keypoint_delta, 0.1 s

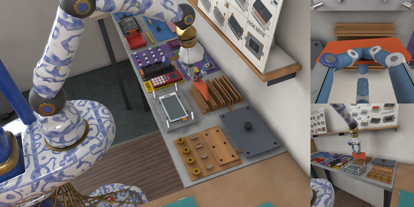R 27 722 890, 8 100 1, 24 -3 97, 3, tips 0 -6 146, 6 3 145, -12 8 145. Base. Camera 1695, -12 68 73, 99 17 0

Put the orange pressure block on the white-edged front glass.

R484502494464497493462500485t500510495i488494493m511492494
